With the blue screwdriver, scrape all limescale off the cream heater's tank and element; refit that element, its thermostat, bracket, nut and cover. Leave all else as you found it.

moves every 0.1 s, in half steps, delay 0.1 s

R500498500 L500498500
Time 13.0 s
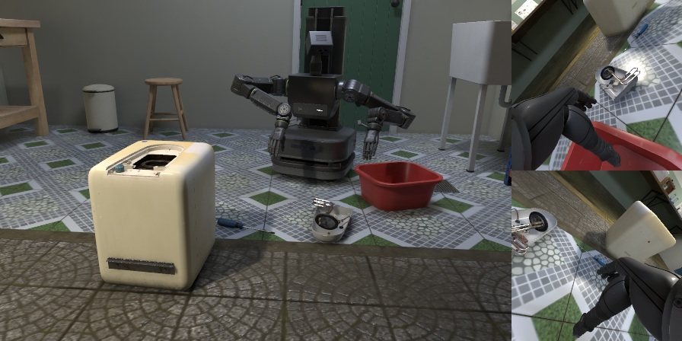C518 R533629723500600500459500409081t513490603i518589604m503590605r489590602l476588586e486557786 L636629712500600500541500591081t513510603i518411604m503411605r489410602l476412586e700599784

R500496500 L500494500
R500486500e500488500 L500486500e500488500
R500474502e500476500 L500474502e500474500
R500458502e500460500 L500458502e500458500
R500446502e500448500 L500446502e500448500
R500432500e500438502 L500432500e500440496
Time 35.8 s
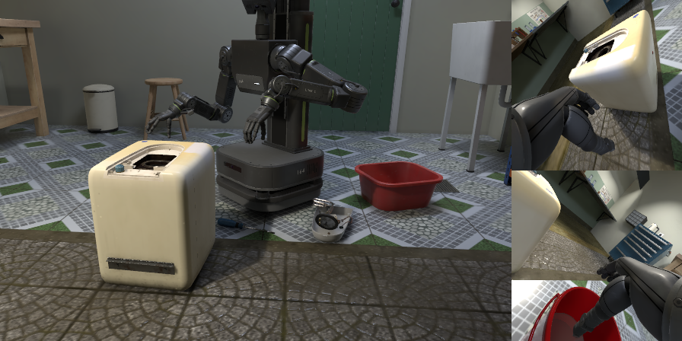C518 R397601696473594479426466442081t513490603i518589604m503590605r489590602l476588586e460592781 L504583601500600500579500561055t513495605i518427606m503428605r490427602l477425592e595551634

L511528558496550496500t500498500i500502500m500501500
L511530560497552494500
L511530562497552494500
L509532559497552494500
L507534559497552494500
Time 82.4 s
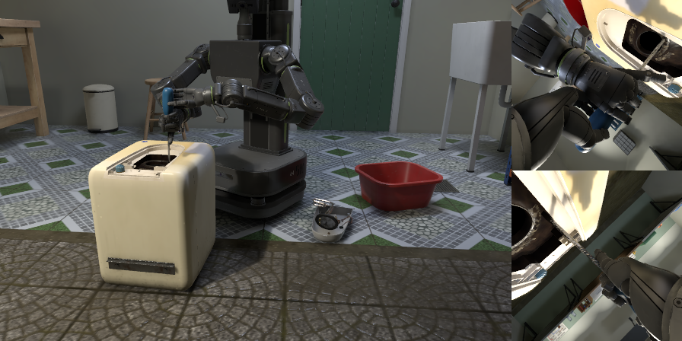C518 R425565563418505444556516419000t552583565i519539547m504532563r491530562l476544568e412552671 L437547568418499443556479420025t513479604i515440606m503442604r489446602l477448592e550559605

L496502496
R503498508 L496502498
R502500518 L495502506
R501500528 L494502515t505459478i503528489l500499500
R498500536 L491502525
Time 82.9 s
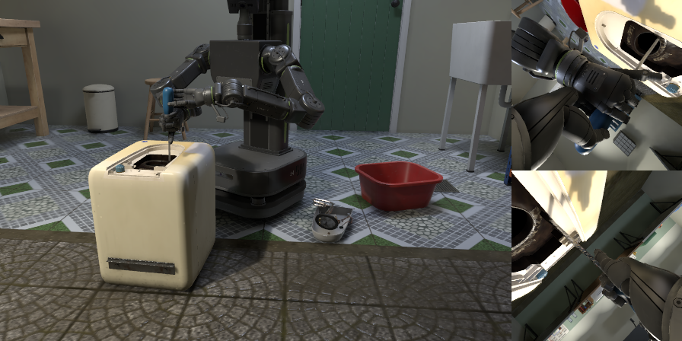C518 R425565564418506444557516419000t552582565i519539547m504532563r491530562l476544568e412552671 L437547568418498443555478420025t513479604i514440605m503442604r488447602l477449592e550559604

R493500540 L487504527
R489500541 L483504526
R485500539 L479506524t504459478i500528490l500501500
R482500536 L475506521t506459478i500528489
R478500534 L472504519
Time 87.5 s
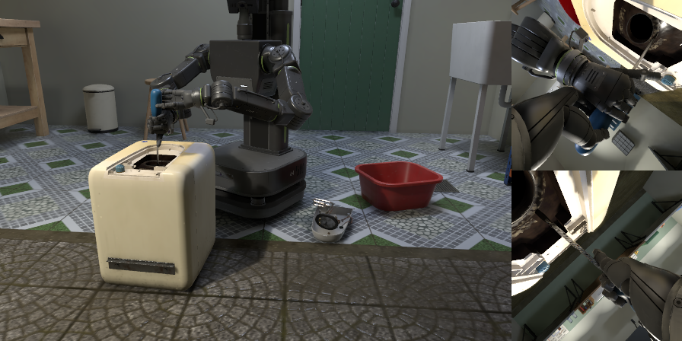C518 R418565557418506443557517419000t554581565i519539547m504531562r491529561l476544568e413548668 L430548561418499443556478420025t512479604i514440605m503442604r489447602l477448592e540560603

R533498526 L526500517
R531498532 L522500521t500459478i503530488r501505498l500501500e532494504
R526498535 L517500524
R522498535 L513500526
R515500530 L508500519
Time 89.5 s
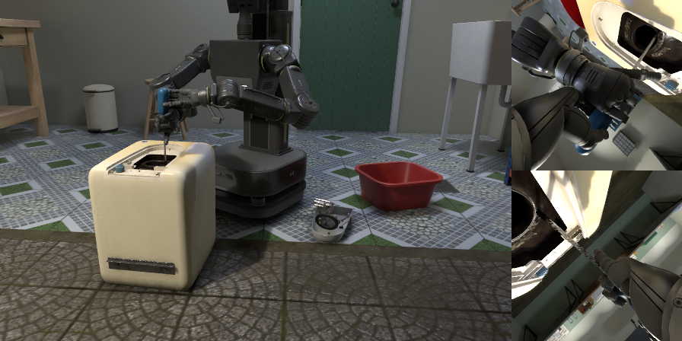C518 R422565560418506443557517419000t553582565i519539547m504531562r491529561l476544568e411548670 L433547564418499443555479420026t511479604i515440606m503442604r489447602l477448592e546559604

R469498490 L462500482
R466498494 L459500485
R466498498 L459500491
R466498502 L458500495
R465498508 L460500499
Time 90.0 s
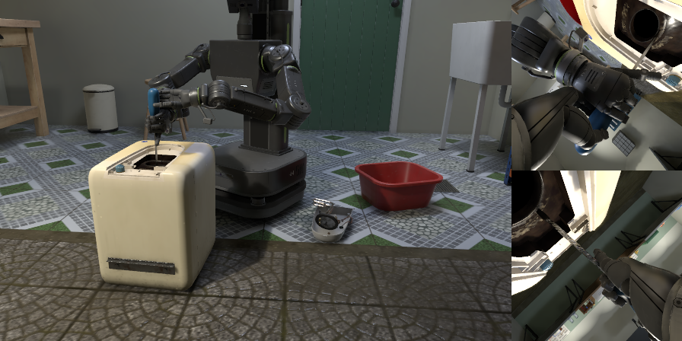C518 R415565558418507443557516420000t553582565i519539547m504531562r491529561l476544568e410547669 L426547562417499444555479419026t511479604i515440606m503442604r489446602l477448592e538559603

R464498512 L459500503
R466498516 L459500507
R468498518 L463500510
R478498516 L473500507
hold
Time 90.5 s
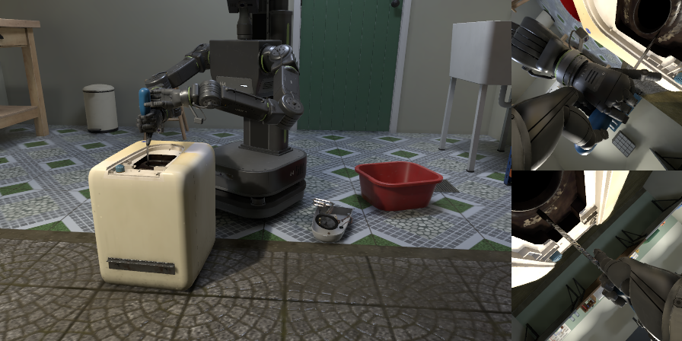C518 R408565559418506443557516419000t553582565i519539547m504531562r491529561l476544568e407547672 L419547563418499443555479419026t511479604i515440606m503442604r489446602l477448592e532559602

hold
hold
hold
hold
L496500496
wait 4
R512498499 L507500491
R521500492 L516500484
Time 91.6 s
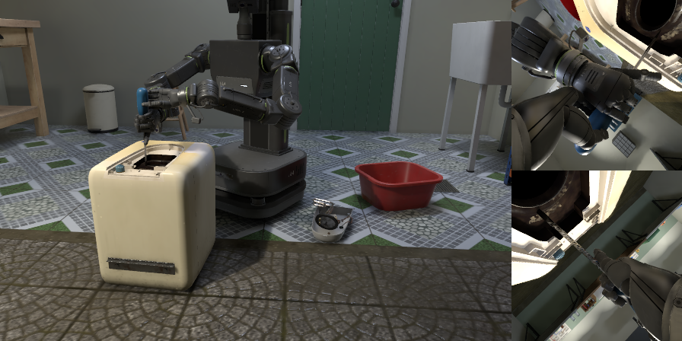C518 R407565560418506443557516419000t553582565i519539547m504531562r491529561l476544568e405547673 L418547564418499443555479420026t511479604i515440606m503442604r489446602l477448592e530559602

R531500490 L524500481
R535500490 L528502481e521494496
R539500492 L532500486
R541500497 L534500488
R544498501 L535500492
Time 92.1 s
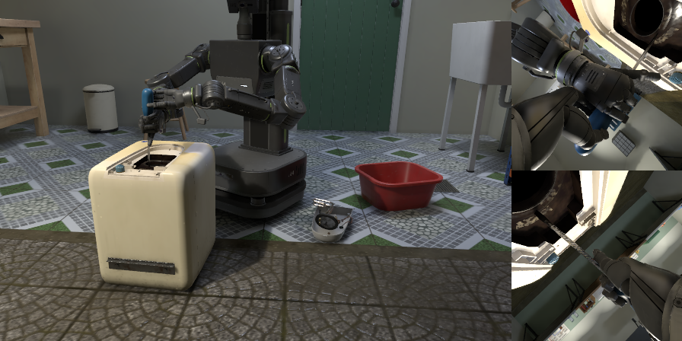C518 R411565557418506443557517420000t554581566i519539547m504531562r491529561l476544568e409547670 L423547562418499443556479420026t512479604i515440606m503442604r489447602l477448592e534559602

R544500505e513502493 L535500496
R543500509 L534500502
R543500513 L534500506
R540500519 L531500510
R538500522 L529500513
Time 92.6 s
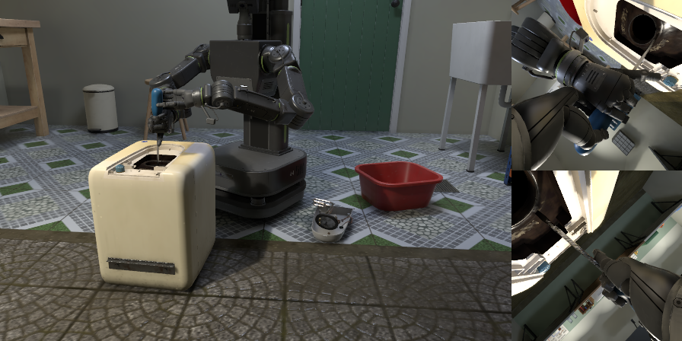C518 R419565558418506443557517420000t553581566i519539547m504531562r491529561l476544568e411547669 L430547562418499443556479420026t511479604i515440606m503442604r489447602l477448592e541559603

R535500526 L526500517
R533500530 L524500521
R527500531 L520502522
R523500531 L514502522
R514500518 L505500507t499459478m501513495r500504499l500501500
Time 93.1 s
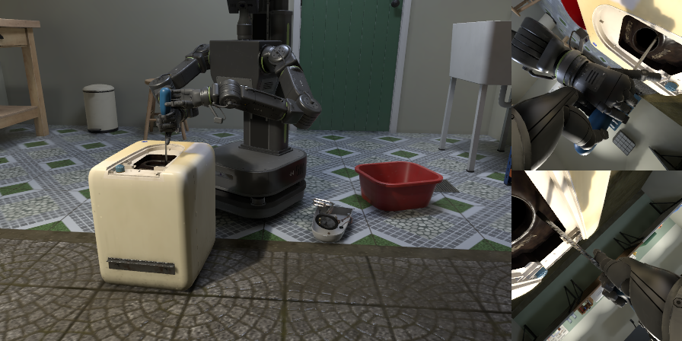C518 R424565562418506443557516420000t553582566i519539547m504531562r491529561l476544568e411549670 L435547566418499443556479420026t511479604i515440606m503442604r489447602l477448592e547559604

R506500501 L497500492
R495500487 L489500477
R488500481 L481500472
R482500480 L475500471
R478498481 L471500472
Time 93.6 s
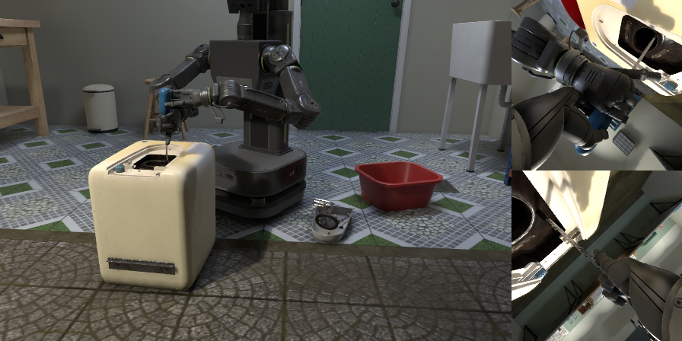C518 R423565561418506443557516420000t553582565i519539547m504531562r491529561l476544568e411549670 L435548565418499443555479420026t511479604i515440606m502442604r488447602l477449592e547560604

R474498485 L467500476
R471498489 L466500480
R469498492 L463500486
R468498496 L461500489
R466498500 L460500493
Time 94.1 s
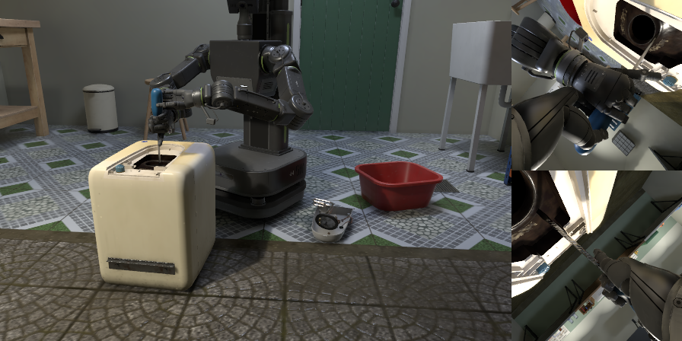C518 R418565557418507443557516420000t553582565i519539547m504531562r491529561l476544568e412548669 L429548561417499443555479419026t511479604i515440606m502442604r488446602l477449592e540560603

R467498504 L460500495e464490494
R467498508 L460498499
R471498511 L464498502
R479498512 L471498503
L482498500
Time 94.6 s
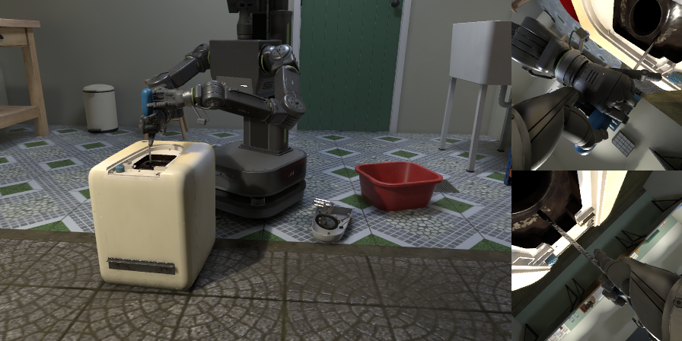C518 R411565557418506443557516419000t553582565i519539547m504531562r491529561l476544568e410547670 L422548561417499444555479419026t511479604i515440606m502442604r488446602l477449592e534559602

hold
hold
hold
R515498506 L509500495
R528500505 L521500494
R538500504 L531500494
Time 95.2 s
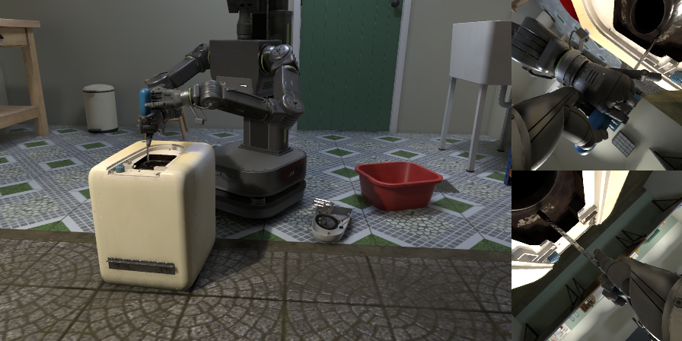C518 R410565557418506443557516419000t553582565i519539547m504531562r491529561l476544568e408547671 L421548562417499443555479419026t511479604i515440606m502442604r488446602l477449592e532558602

R542500505 L535500494
R543500507 L535500496
R543500509e509502495 L534500498
R545500513 L534500502
R544498517 L534500506
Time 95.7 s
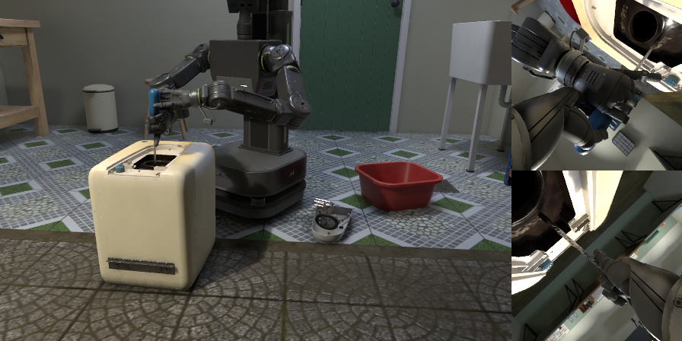C518 R417565557418506443557516419000t553582566i519539547m504531562r491529561l476544568e411548669 L428548562418499443555479420026t510479604i515440606m502442604r488446602l477449592e539559603

R540498523 L531498512
R537498528 L528498515
R533498532 L524500521
R528500535 L520500522
R521500527 L512500516
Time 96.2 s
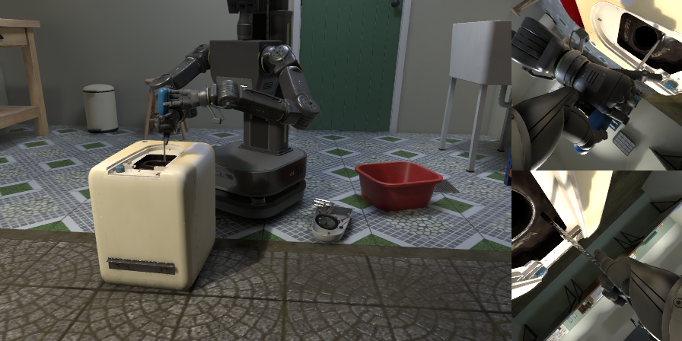C518 R423565561418506443557516419000t552582565i519539547m504531562r491529561l476544568e411549669 L434548565418499443556479420026t510479604i515440606m502442604r488446603l477448592e546560604

R514500516 L506500503
R504500500 L495500487
R495500489 L489500477
R486500484 L479500471
R480500482 L473500469e465494490
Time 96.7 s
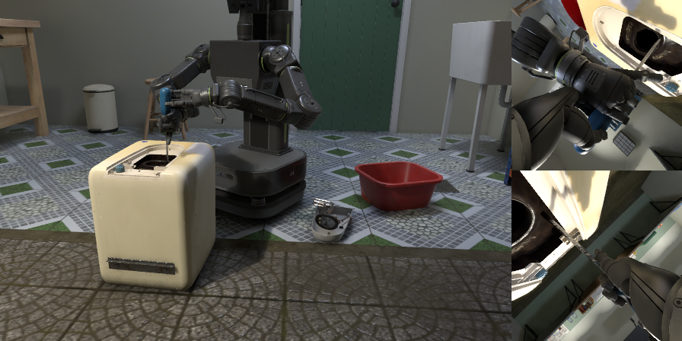C518 R424565561418506443557516419000t552583565i519539547m504531562r491529561l476543568e411549670 L435548566417499444555479419026t509479604i515440606m502442604r488445603l477448592e547560604

R474498485 L469498472
R471498487 L465498476t501460479r500505499l499500500
R469498492 L462498482
R466498496 L461498485
R468496500 L461496491l501499500
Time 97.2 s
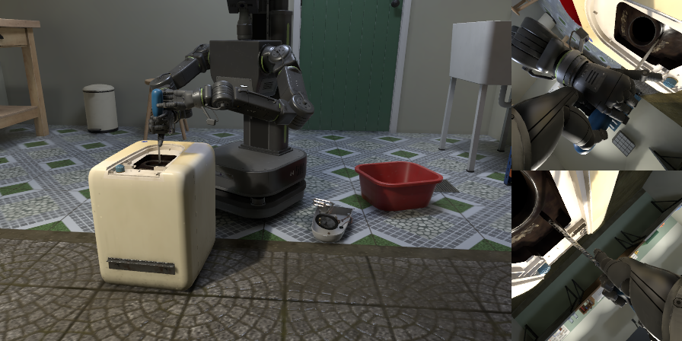C518 R418565557418506443557516419000t553582565i519539547m504531562r491529561l476544568e412548669 L429548562417499444555479419026t510479604i515440606m502442604r487446603l476448592e541559603

R465496504 L458498495
R467498508 L458498497
R469498510 L462498502l500501500
R479498512 L472498501
hold
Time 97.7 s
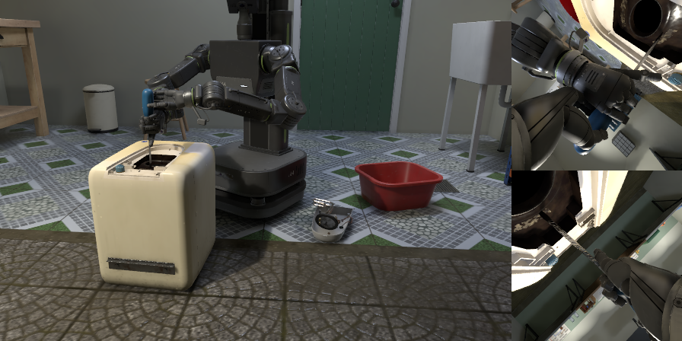C518 R411565557418506443557516419000t553582565i519539547m504531562r491529561l476544568e409547670 L422548562417499444555479419026t510479604i515440606m502442604r487446603l477448592e534559602

hold
hold
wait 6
R526494485 L519494474
R546492469 L537492458
R546492467 L539492458
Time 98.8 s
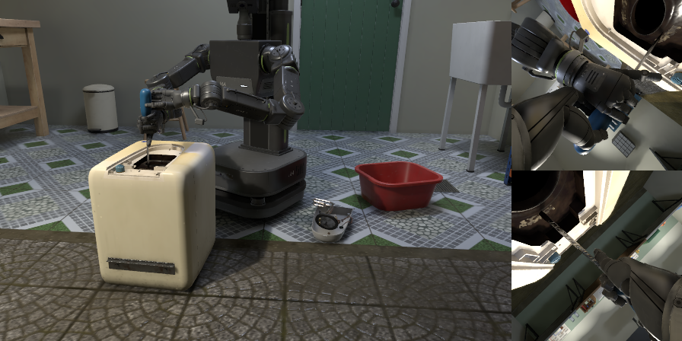C518 R410565557418506443557516419000t553582565i519539547m504531562r491529561l476544568e409547670 L421548562417499444555479419026t510479604i515440606m502442604r487446603l477448592e533559602

R534494482 L526494471
hold
hold
hold
hold
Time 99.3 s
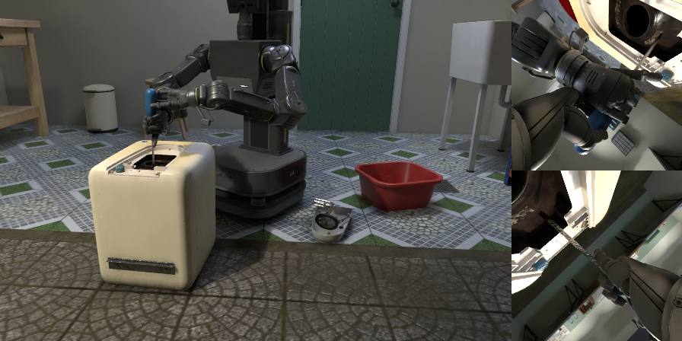C518 R415565553418506443557516419000t553582565i519539547m504531562r491529561l476544568e415546666 L426547557417499444555479419026t510479604i515440606m502442604r487446603l477448592e535559602

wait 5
R505498509 L498496500
R505496513 L498496502
L496498504
R503498510
L496498498
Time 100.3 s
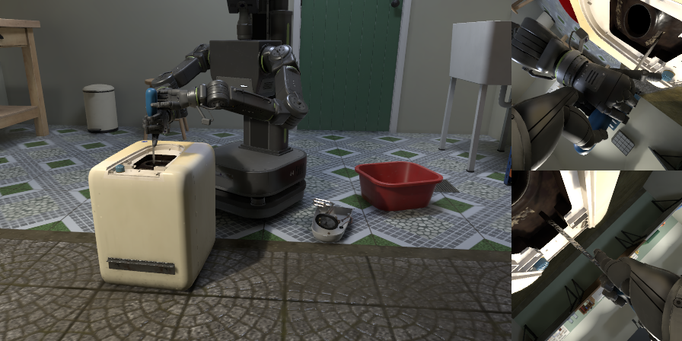C518 R415564553418506443557516419000t553582565i519539547m504531562r491529561l476544568e414546667 L426547558418499443555479419026t510479604i515440606m502442604r487446603l477448592e535559602

hold
R505498507
hold
L498498496
R505502507 L498502496
R505508507 L498508496
R505512507e502504502 L496512496
R505512507 L496512496
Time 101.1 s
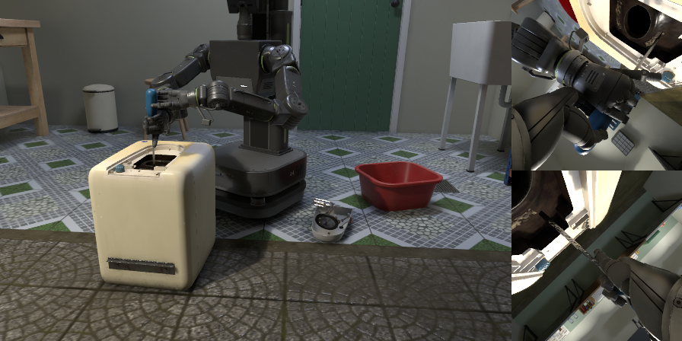C518 R415565554418506443557517419000t553582565i519539547m504531562r491529561l476544568e414547667 L427548558417499444555479419026t510479604i515440606m502442604r487446603l477448592e536559602

R506508505l500498498 L496508496
hold
hold
hold
R493500509 L486500498
R481500512 L474500501
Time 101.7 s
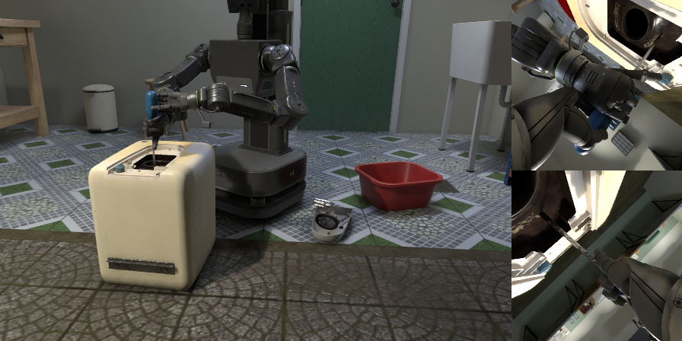C518 R415567554418506443557516419000t553582565i519539547m504531562r491529561l476543568e415546667 L426549558418499443555479420026t510479604i515440606m502442604r487446603l477448592e535560603

R468500512 L464500502
R464500514 L457500503
R462500516 L457500505
R464500518 L457500507t502460479i502530488m502513496r501506498l500499500e466492496
R463500520 L459500509e468492496
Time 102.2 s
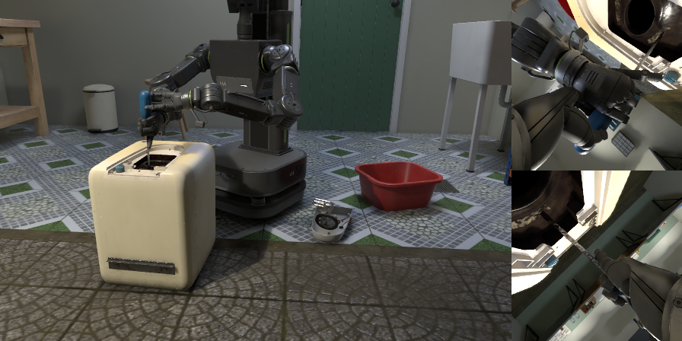C518 R410567555418507443557516419000t553582565i519539547m504531562r491529561l476543568e412546669 L421549559417499444555479419026t510479604i515440606m502442604r487446603l477448592e531560603

R465500522 L461500510e470492497
R467500522 L461502510
R472500519 L465500508
R489500511 L482500498
R510500499 L503500488
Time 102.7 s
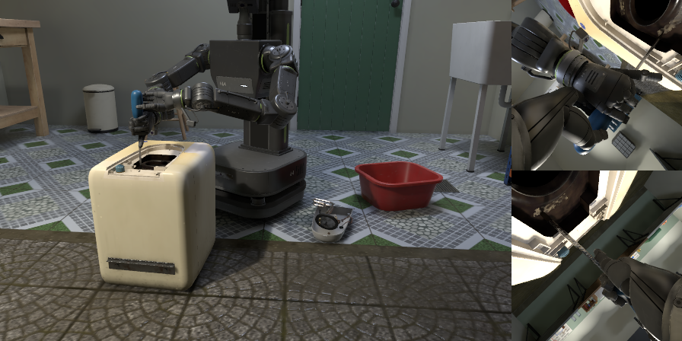C518 R402567557418507443557516419000t552582565i519539547m504531562r491529561l476543568e406547672 L414549562417499444555479419026t510479604i515440606m503442604r487446602l477447592e526559602

R527500493 L520500482
R538500488 L531500479
R542500489 L535500478
R543500491 L537500480
R545500493 L536500482
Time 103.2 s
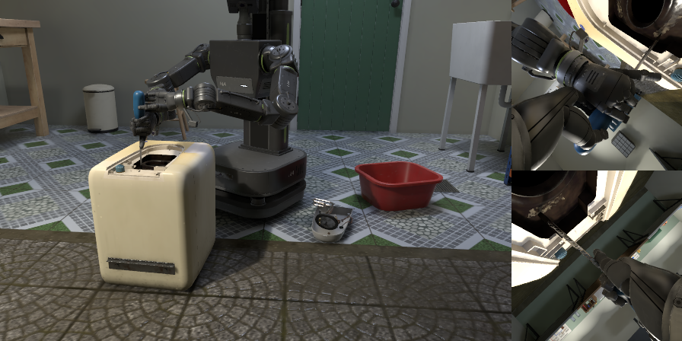C518 R405567556418506443557517420000t553581566i519539547m504531562r491529561l476543567e409547670 L417549560418499443555479420026t511479604i515440606m503442604r487447602l477447592e528559602

R547500495 L538500484
R547500497 L538500486
R545500497 L536500486
R536500500 L525500489
hold
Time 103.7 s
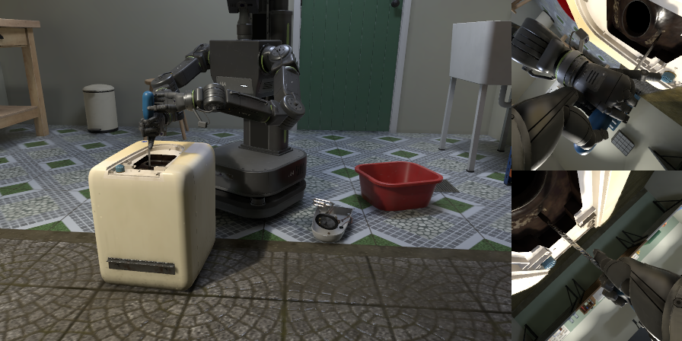C518 R413567553418506443557517420000t553581566i519539547m504531562r491529561l476543567e414547667 L424549558418499443556479420026t511479604i515440606m503442604r487447602l477447592e533560602

L505500494
hold
hold
hold
R493500509 L486500498
R482500514e479500512 L473500503
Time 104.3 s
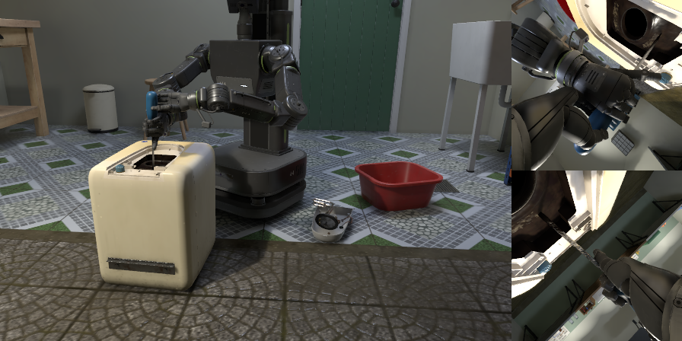C518 R415567553418506443557517420000t553582566i519539547m504531562r491529561l476543567e416547667 L427549557418499443555479420026t511479604i515440606m503442604r487447602l477447592e535560603

R472500519e470500517 L463500508
R465500520 L459500509
R463500522 L456502511
R463500522 L456502511e468492496
R463500524 L456502511
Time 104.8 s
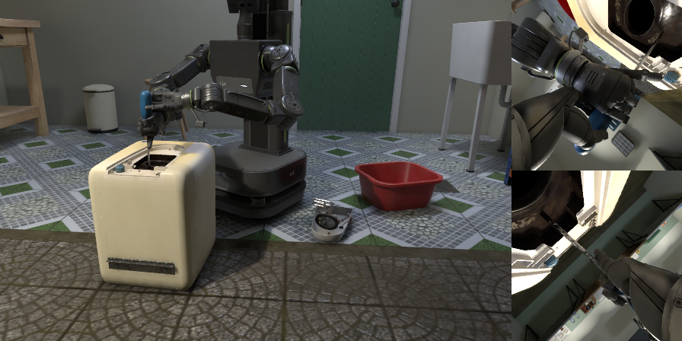C518 R410567555418507443557516419000t553582565i519539547m504531562r491529561l476543568e411546669 L421549559417499444555479420026t510479604i515440606m503442604r487446602l477447592e531560602

R463500524 L458502511
R465500520 L459502509
R470500515 L465502504
R487500505 L481502494
R506500497 L502502484
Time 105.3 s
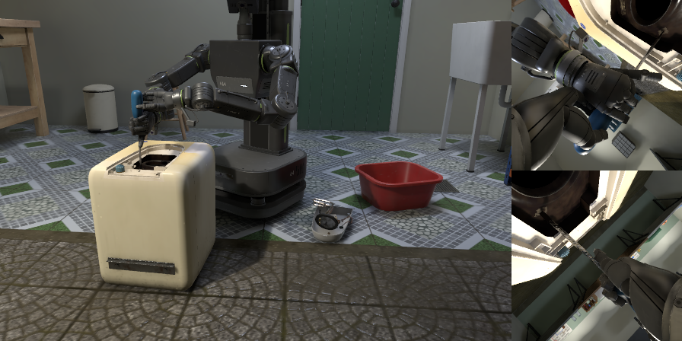C518 R402567558418507443557516419000t553582565i519539547m504531562r491529561l476543568e406546672 L414549562417499444555479420026t510479604i515440606m503442604r487446602l477447592e526559602

R525500491 L519502478
R536500488 L529500477
R542500487 L535500478
R546500489 L537500478
R547500491 L539500480
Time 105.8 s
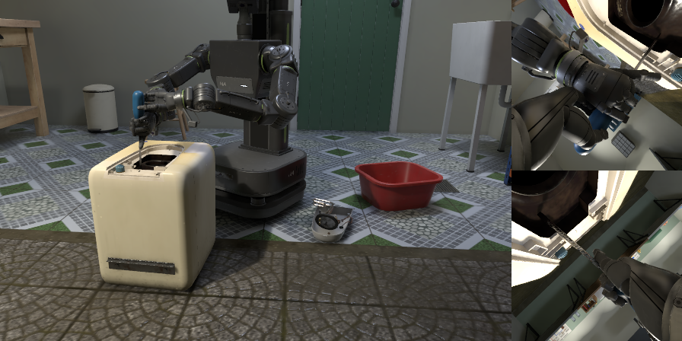C518 R405567555418506443557517419000t553581566i519539547m504531562r491529561l476543567e409546670 L416549560418499443555479420026t511479604i515440606m503442604r487447602l477447592e527559602

R549500494 L540500483
R549500496 L540500484
R547500497 L538500488
R536500500 L527500489
hold
